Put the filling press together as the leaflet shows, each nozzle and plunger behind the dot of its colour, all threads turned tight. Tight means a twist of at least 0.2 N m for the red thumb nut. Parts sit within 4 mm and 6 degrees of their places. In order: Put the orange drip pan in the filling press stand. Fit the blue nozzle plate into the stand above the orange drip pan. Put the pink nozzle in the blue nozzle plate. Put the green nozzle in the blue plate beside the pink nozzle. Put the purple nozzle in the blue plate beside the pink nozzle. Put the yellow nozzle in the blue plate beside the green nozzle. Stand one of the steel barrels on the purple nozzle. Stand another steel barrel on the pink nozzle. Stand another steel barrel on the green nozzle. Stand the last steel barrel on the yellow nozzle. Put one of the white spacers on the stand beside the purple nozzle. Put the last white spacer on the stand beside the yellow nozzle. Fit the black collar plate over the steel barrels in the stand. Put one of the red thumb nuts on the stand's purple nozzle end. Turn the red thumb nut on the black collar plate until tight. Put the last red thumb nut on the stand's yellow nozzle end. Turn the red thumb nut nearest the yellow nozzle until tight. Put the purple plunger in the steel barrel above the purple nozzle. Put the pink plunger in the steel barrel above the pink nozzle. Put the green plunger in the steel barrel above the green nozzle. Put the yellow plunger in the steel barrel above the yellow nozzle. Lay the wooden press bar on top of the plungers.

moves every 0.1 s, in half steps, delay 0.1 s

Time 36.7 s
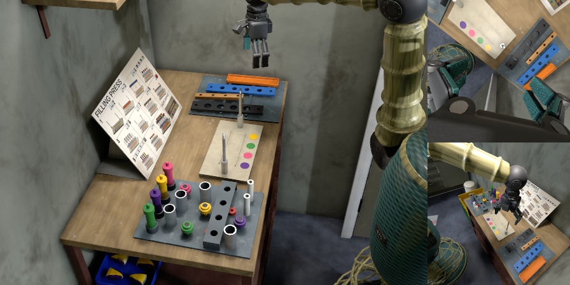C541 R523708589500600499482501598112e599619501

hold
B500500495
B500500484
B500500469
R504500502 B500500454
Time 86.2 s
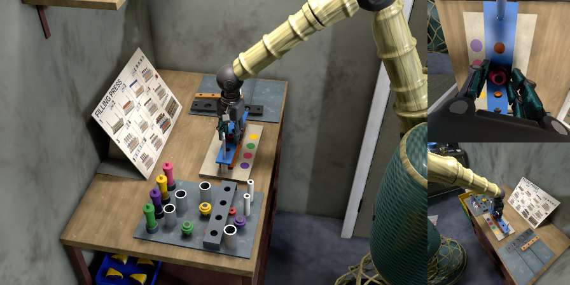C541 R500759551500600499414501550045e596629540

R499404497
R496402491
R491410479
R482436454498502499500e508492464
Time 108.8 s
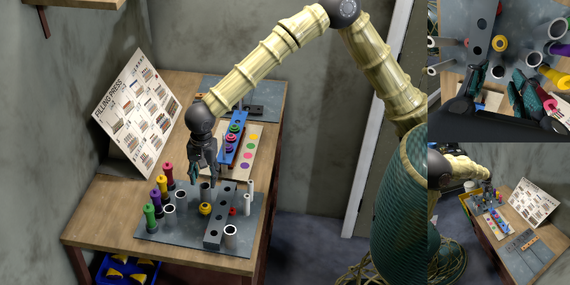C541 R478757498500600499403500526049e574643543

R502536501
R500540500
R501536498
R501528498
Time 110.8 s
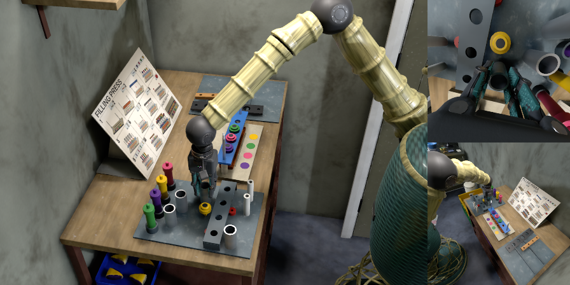C541 R477768499500600499403500526032e569646542

R496488507
R496494503
hold
hold
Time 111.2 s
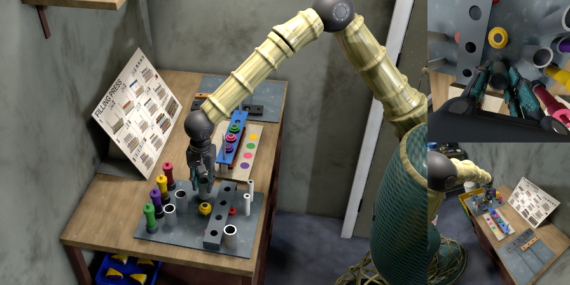C541 R477765501500600499403500526032e570646544

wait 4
R501506498
R501512498
R502514501
R502512501
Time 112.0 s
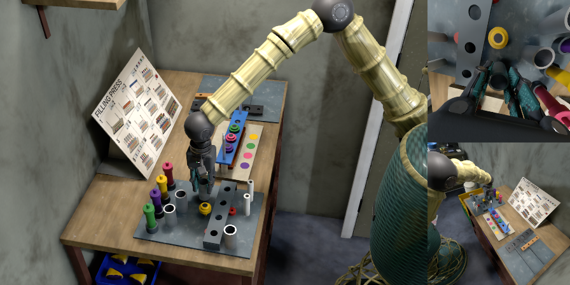C541 R477766500500600499403500526032e569646543

R500508500
hold
hold
R501500498
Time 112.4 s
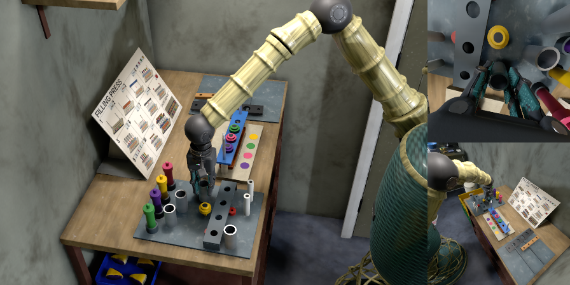C541 R477768501500600499403500526032e569647543

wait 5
R502502501
hold
hold
hold
R500502500500500500510
hold
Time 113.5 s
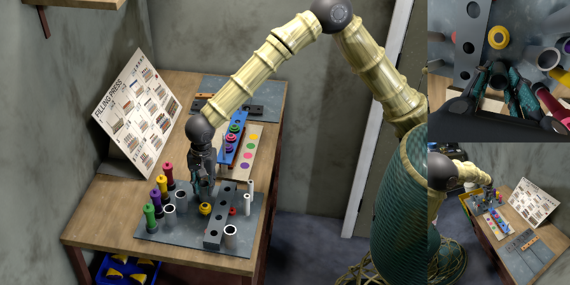C541 R477768501500600499403500526032e569647543

hold
hold
hold
hold
R500476500
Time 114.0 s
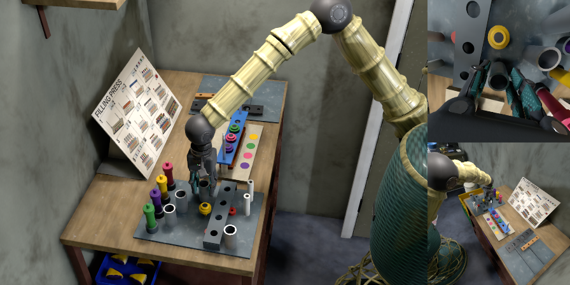C541 R477769501500600499403500526042e569647543

R500452500
R500444500
R501452498500502500500
R498468495498508499500
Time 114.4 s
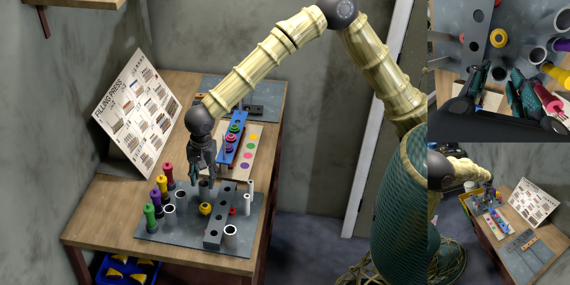C541 R477759501500600499403500526042e572644544

R498482492500516500500
R497494489500524500500
R497500485500532500500
R498500483500534500500
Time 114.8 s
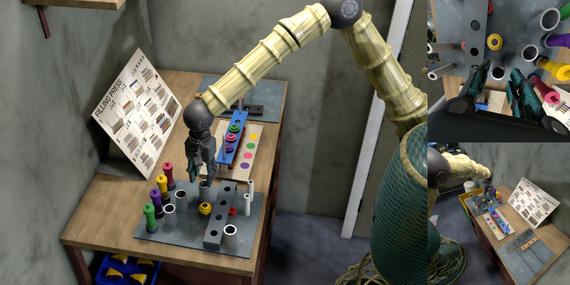C541 R476756499500600499407500537042e574642541

R500500484500536500505
R500500484500536500500
R498500483500536500500
R495500484500536500500
